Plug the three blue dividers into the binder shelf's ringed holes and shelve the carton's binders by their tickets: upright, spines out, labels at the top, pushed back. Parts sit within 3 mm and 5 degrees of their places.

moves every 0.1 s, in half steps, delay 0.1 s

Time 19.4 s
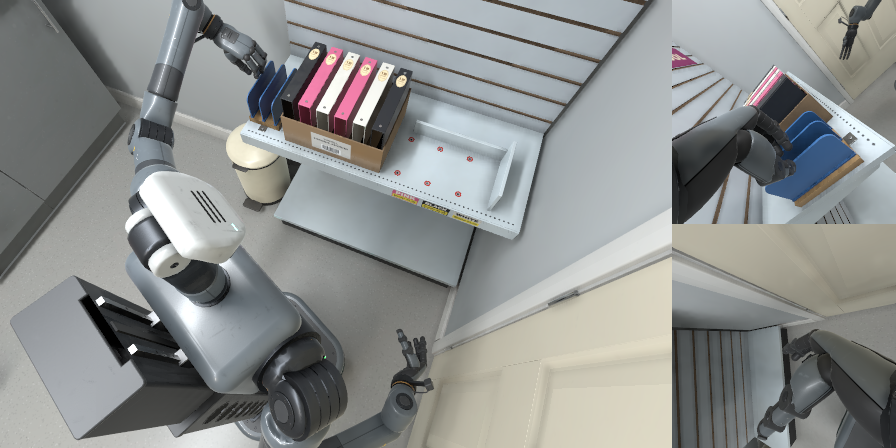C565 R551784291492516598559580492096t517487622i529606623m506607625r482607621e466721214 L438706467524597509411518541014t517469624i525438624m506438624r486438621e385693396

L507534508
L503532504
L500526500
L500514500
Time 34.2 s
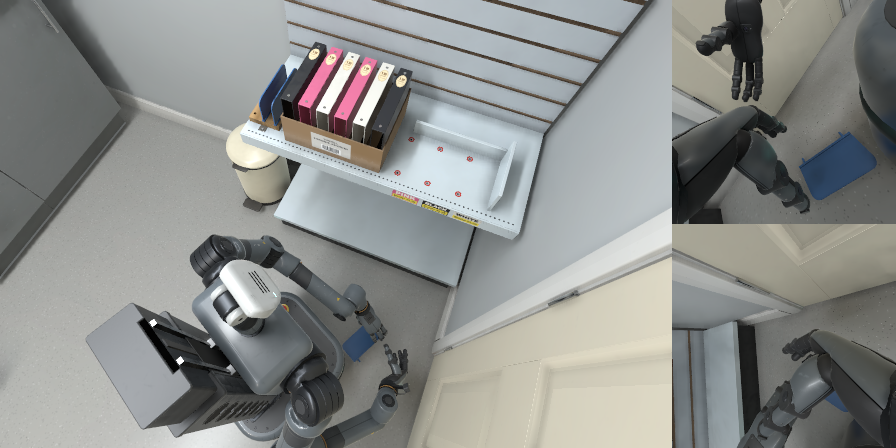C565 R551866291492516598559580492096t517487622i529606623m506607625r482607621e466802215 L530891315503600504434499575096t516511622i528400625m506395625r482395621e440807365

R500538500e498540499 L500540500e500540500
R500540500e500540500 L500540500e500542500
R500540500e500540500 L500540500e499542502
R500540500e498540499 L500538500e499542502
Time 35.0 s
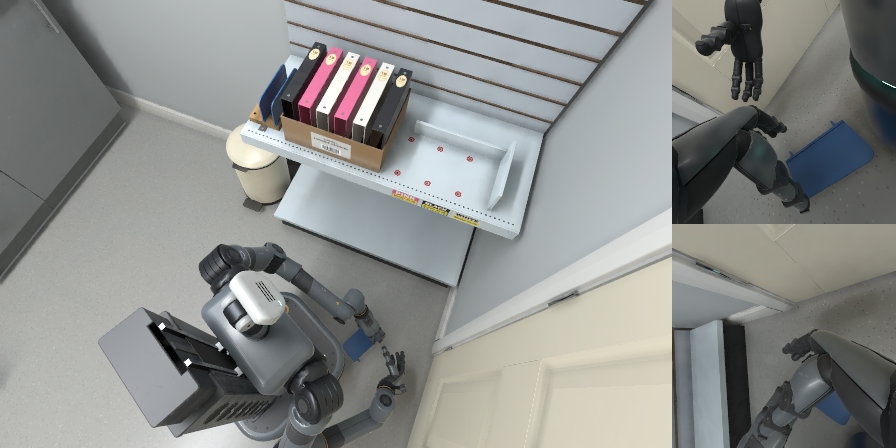C565 R551882291492516598559580492096t517487622i529606623m506607625r482607621e466819214 L530907315503600504434499575096t516511622i528400625m506395625r482395621e439824366

L500506500e500506500
hold
hold
L503520499t500499500i500497499m500501499r500501500
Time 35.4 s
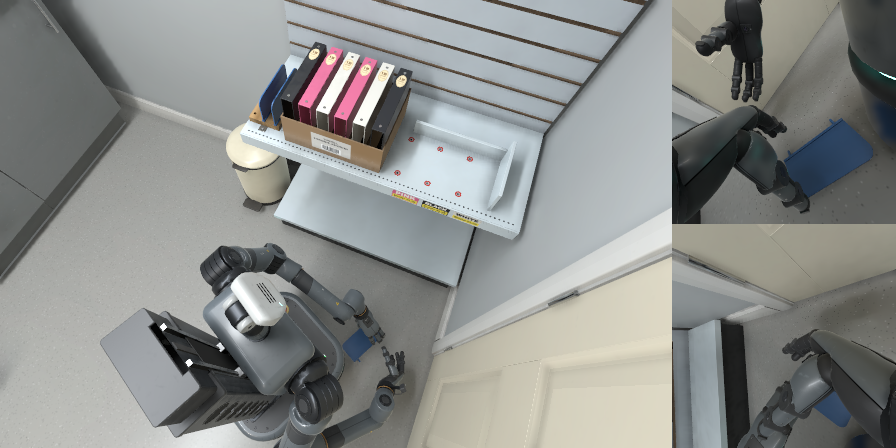C565 R551883291492516598559580492096t517487622i529606623m506607625r482607621e466821214 L530909315503600504434499575096t516511622i528400625m506395625r482395621e439826366

L503542499t500502499i501494498m500498499r500498500
L504558497m500498500
L504564497
L504560497
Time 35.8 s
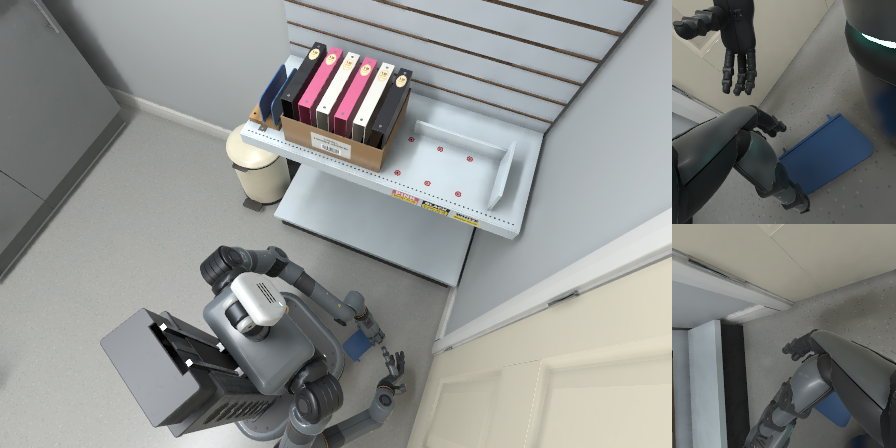C565 R551884291492517598559580492096t517487622i529606623m506607625r482607621e466821214 L531916315503600503434499575096t516512622i529397625m506394624r482394621e442827362

L504548497499500497500
L503530499
L502516501
hold
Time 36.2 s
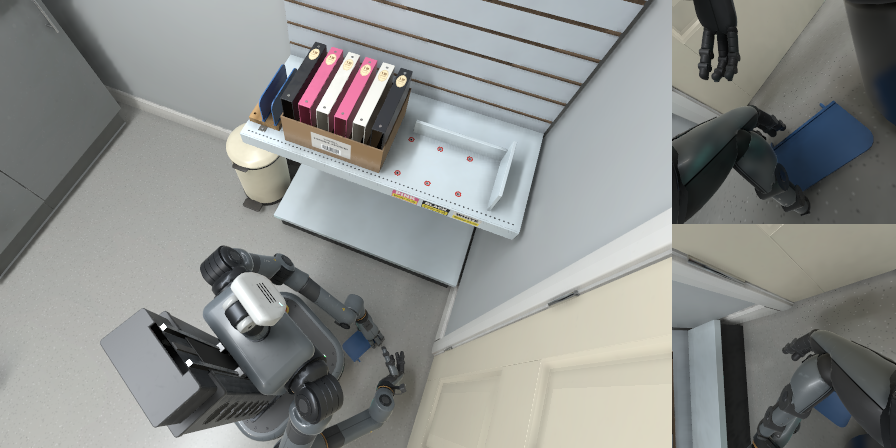C565 R551884291492517598559580492096t517487622i529606623m506607625r482607621e466821214 L532926314504600503434501575096t516513622i529396624m506393625r482393621e447827356

hold
hold
hold
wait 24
L498510499500498500500
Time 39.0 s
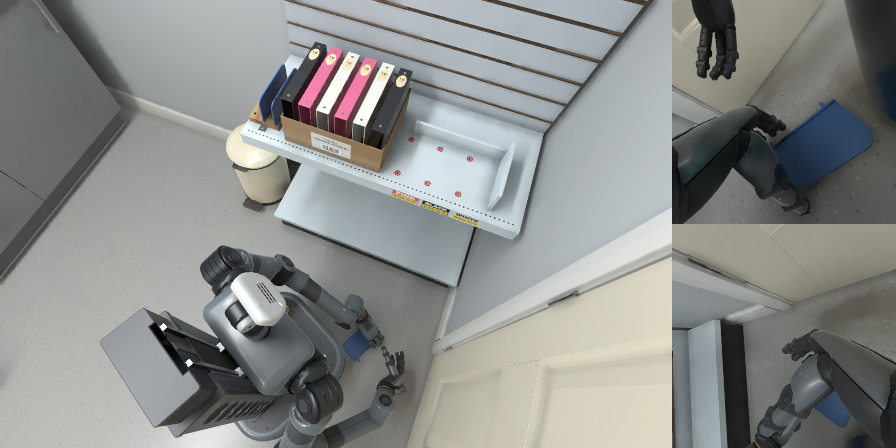C565 R551884291492516598559580492096t517487622i529606623m506607625r482607621e466821214 L532927314504600503434500575096t516513622i529396624m506393625r482393621e448827355

L496518498499496497500
L496518498499496497500
L500514500
L501510498
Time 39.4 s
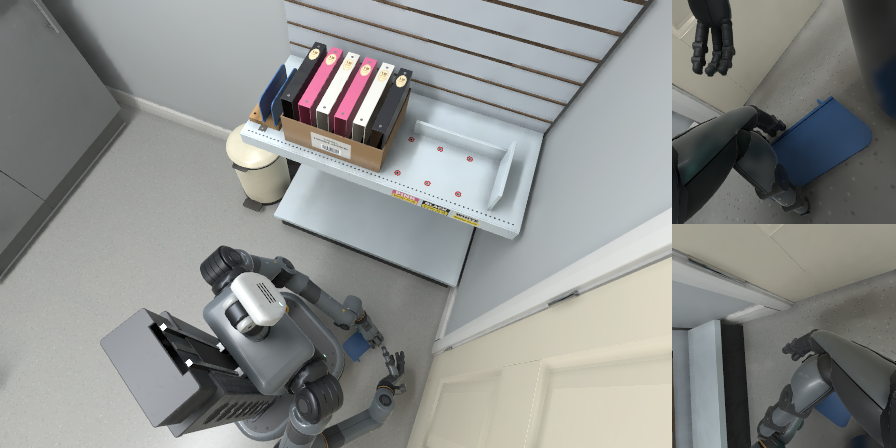C565 R551884291492516598559580492096t517487622i529606623m506607625r482607621e466821214 L531930314505600503432501574096t516513622i529396624m506393625r482393621e448827353

L500510500e512494495
Le510494498
hold
hold
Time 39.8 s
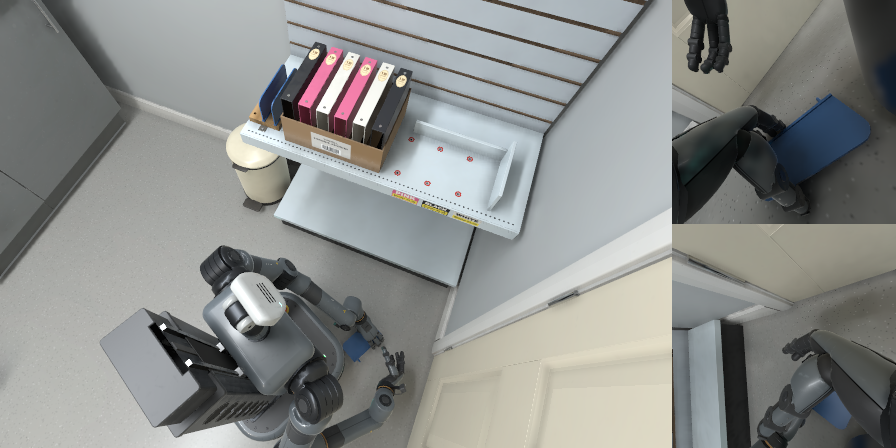C565 R551884291492516598559580492096t517487622i529606623m506607625r482607621e466821214 L532932314506600502432502574096t516513622i529396624m506393625r482393621e450826352

Lr500501500
L499502502
hold
hold
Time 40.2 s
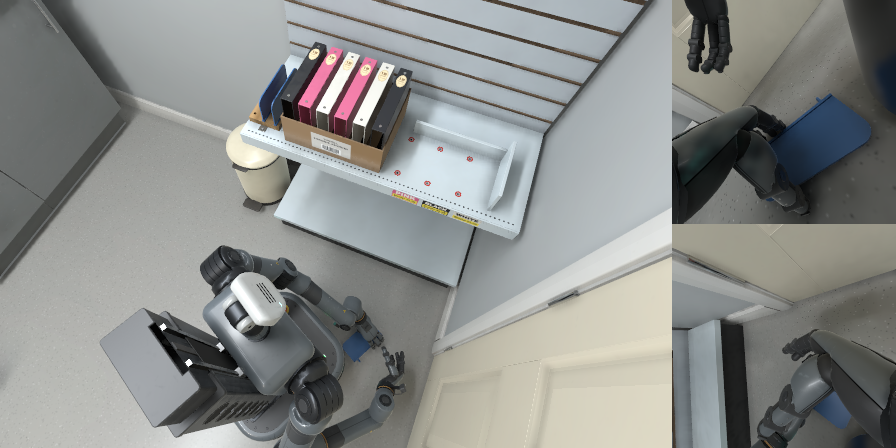C565 R551884291492516598559580492096t517487622i529606623m506607625r482607621e466821214 L532932314506600502433502574096t516513622i529396624m506393625r482393621e450826352

hold
Lm500500499
hold
hold
hold
